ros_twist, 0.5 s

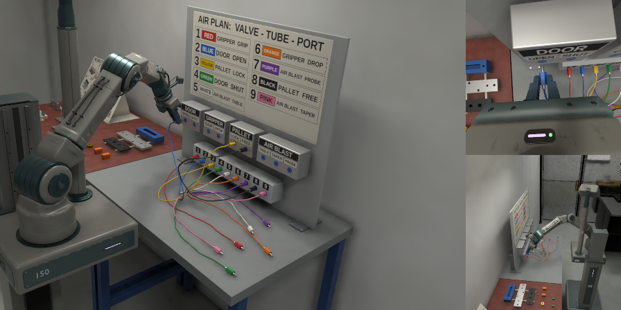R -251 666 1074, 1 50 -87, 100 -1 0, 14. Base. Camera 1134 -387 1686, -65 65 -40, 68 73 8

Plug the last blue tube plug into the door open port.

twist: {linear: {x: 0.000, y: 0.025, z: -0.001}, angular: {x: 0.01, y: -0.01, z: 0.00}}
gripper: {position: 0.000}
cmd_vel: {linear: {x: 0.000, y: 0.000}, angular: {z: 0.000}}
